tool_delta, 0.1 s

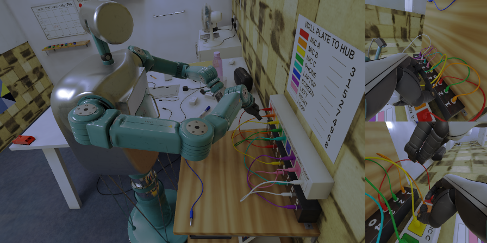R 249 582 735, 63 77 -13, 7 12 99, 7, tips 17 31 107, 18 62 108, 7 44 74. L 156 596 791, 65 76 4, 8 -12 99, 8, tips 18 -31 106, 18 -63 108, 6 -44 74. Base. Camera 778, -9 60 79, 99 15 0

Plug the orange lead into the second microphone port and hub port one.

R490522527500499500501t500500500i500500500m500500500 L500500500500500500501t500500500i500500500m500500500
